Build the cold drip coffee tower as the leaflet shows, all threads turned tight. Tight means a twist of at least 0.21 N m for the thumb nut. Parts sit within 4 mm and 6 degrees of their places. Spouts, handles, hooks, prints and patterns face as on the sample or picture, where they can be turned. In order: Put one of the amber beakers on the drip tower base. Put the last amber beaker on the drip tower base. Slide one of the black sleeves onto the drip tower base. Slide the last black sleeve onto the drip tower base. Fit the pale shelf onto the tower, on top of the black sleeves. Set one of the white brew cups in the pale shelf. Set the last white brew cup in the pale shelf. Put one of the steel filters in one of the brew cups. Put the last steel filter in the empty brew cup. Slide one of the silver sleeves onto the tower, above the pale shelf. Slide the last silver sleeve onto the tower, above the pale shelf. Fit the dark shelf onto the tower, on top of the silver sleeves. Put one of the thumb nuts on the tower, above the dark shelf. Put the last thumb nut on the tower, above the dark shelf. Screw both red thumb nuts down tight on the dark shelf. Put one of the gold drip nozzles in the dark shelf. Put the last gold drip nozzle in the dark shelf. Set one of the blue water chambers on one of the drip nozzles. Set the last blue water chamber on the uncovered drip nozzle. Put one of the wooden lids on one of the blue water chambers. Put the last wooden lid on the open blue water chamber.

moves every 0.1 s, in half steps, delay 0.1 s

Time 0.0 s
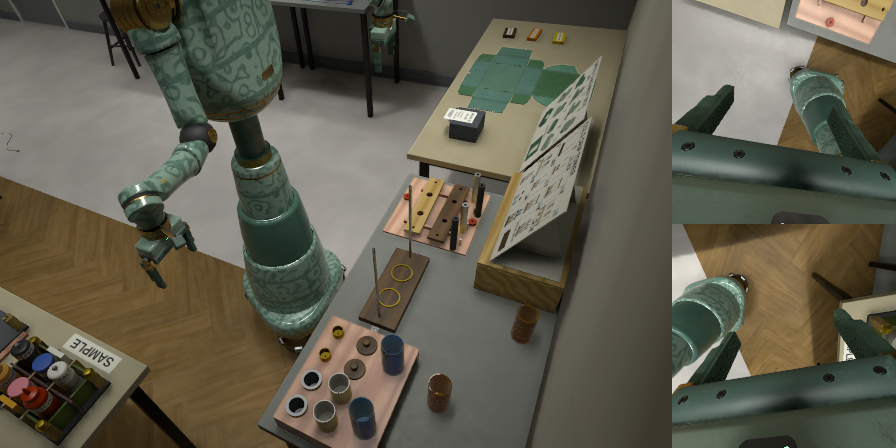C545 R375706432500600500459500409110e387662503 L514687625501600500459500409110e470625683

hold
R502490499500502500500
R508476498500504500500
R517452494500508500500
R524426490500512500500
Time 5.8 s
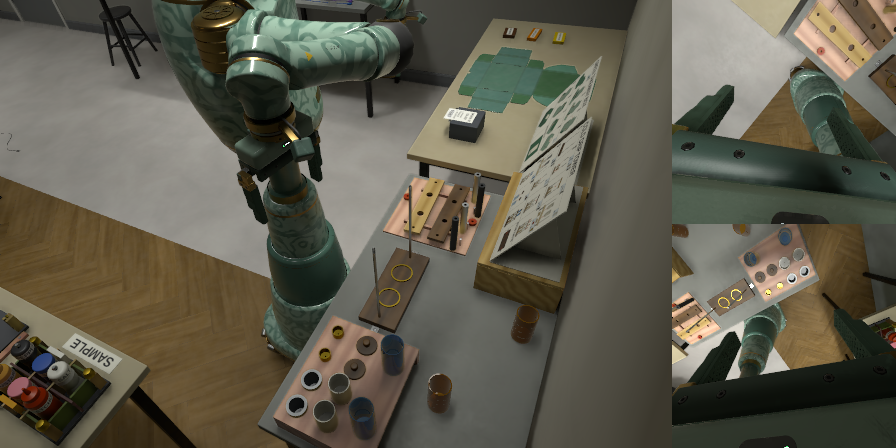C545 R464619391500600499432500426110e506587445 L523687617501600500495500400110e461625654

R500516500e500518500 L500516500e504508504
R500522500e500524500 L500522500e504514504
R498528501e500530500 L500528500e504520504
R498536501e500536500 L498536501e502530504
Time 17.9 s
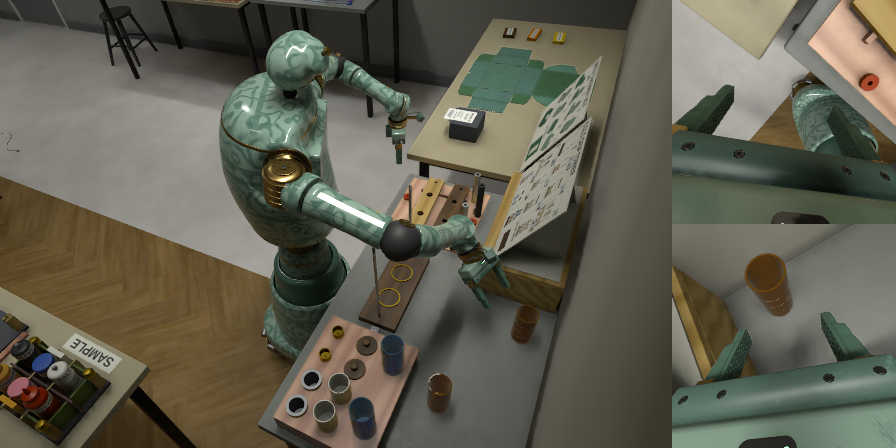C545 R577774444547574452429500429082e509691429 L523777617501600500495500400110e468703661

R498500501
R504500498
R523498488495498494500e509494513
R539494480487492487500e517486525
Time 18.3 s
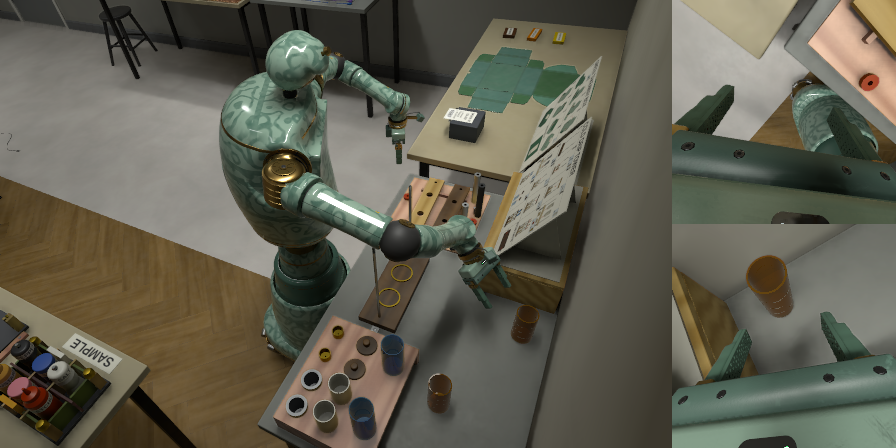C545 R578774443548573452429500429082e509691429 L523777617501600500495500400110e468703661

R539490480487492487500e518484527
R530492483491494491500e512490519
R521504485e507504514
R519516484
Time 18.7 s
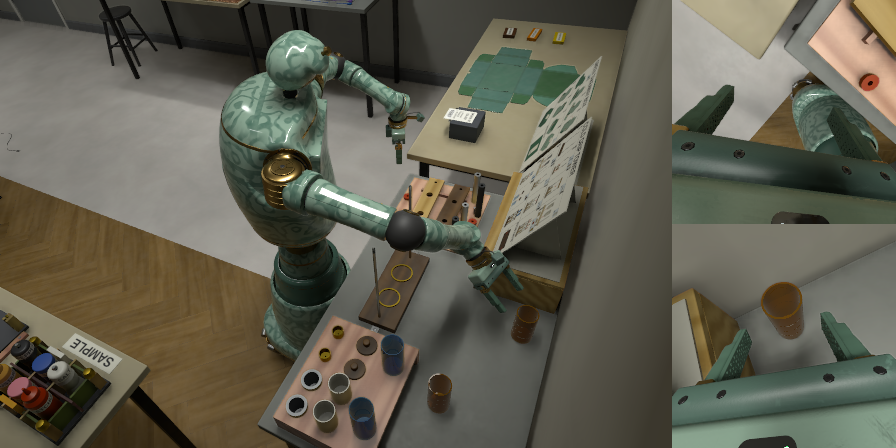C545 R586773439556565449433499426082e512689434 L523776617501600500495500400110e468703661

R518520482
R517520485
R509512491
hold
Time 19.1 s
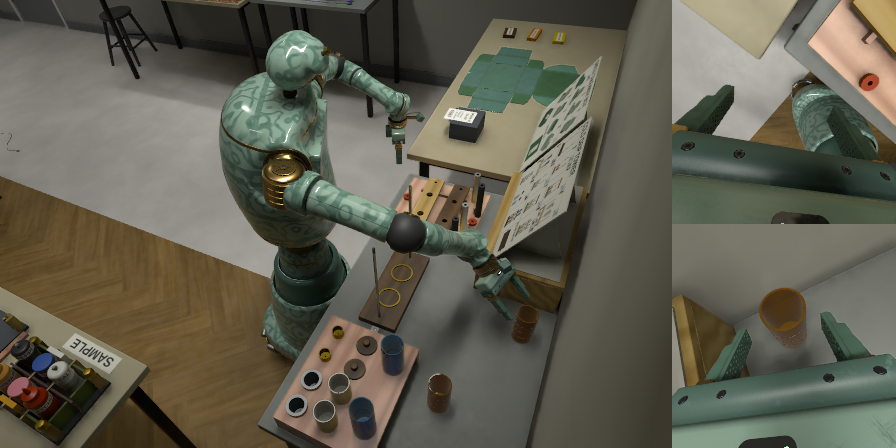C545 R590777435556565449433499426082e512693436 L523777617501600500495500400110e468703661

hold
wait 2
R504498496499500498500
R510498488500500496500
R515506486
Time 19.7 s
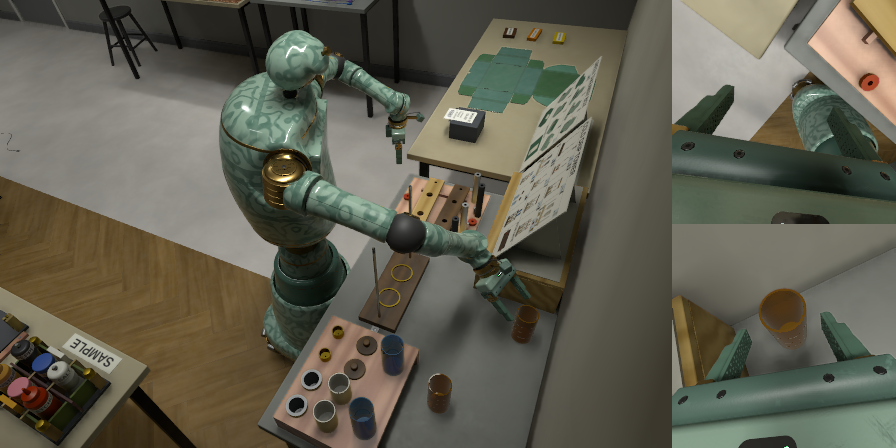C545 R591777435557564448433500426082e512694436 L523777617501600500495500400110e468703661

R518518482
R524528477
R529532474
R523526479
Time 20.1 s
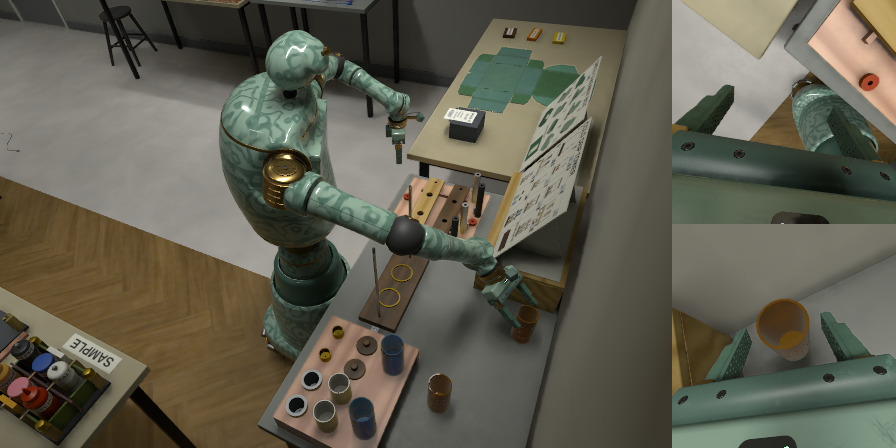C545 R595781431557564449433501426082e512699439 L523777617501600500495500400110e468703661

R513514489
R504504496
hold
R500500500
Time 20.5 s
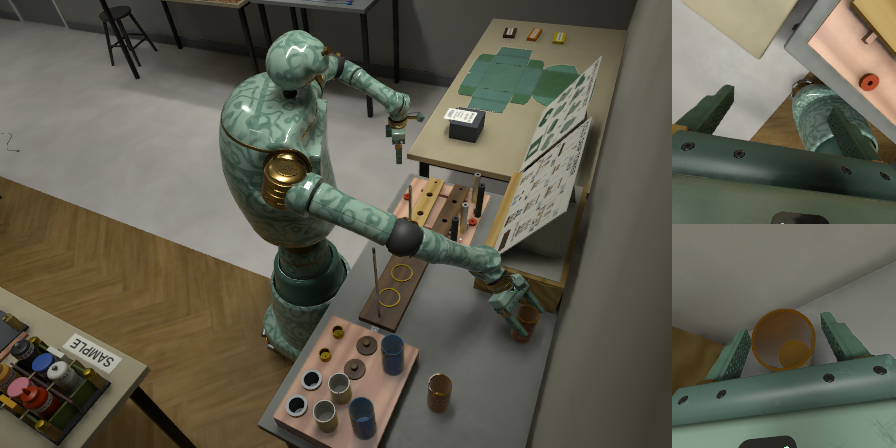C545 R598785428557564449433501426082e512704443 L523777617501600500495500400110e468703661

R500500500500500500470
hold
hold
hold
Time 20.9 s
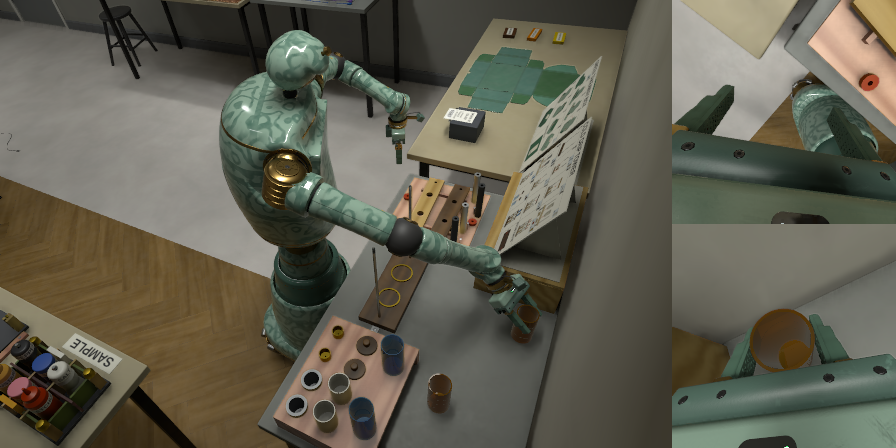C545 R598785428557564449433501426058e512704443 L523777617501600500495500400110e468703661

hold
R500498500500500500493
R499498498500500500504
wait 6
R498498501
hold
R498498501
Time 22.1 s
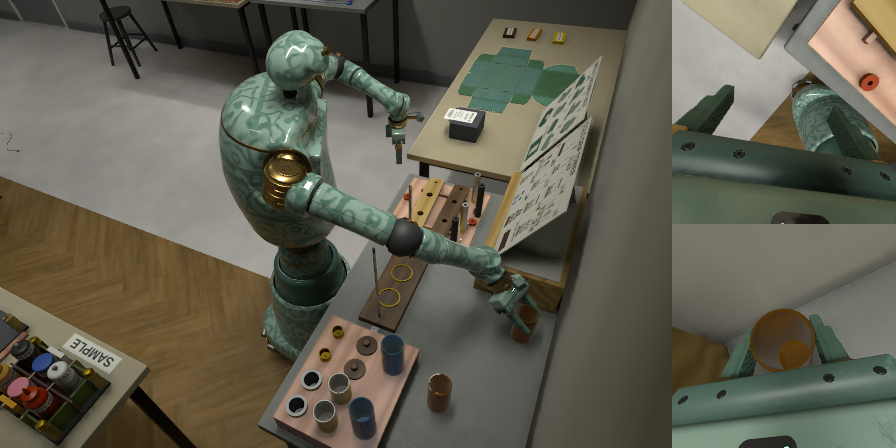C545 R598785428557564449433501426058e512704443 L523777617500600500495500400110e468703661

hold
hold
R500482500
R500460500
R498432501500504500500
